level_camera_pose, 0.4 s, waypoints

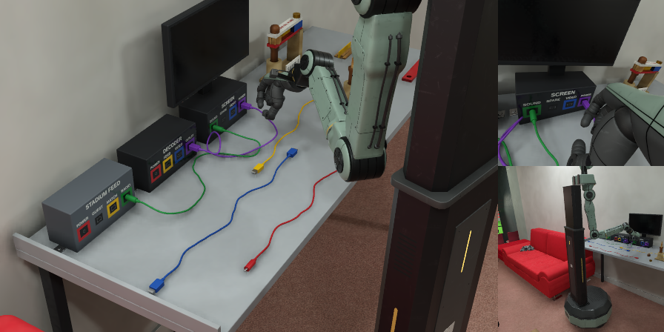R 38 974 1722, -37 93 -4, -26 -6 96, 13, tips 22 34 129, 24 79 131, 8 53 89, -13 48 80. Base. Camera 1073, 0 56 83, 100 0 0
R509744680463593496474494596013t500500500i500500500m500500500r500500500 B500500500

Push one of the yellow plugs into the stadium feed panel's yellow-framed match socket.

R510748665469592477435498576013m500499500
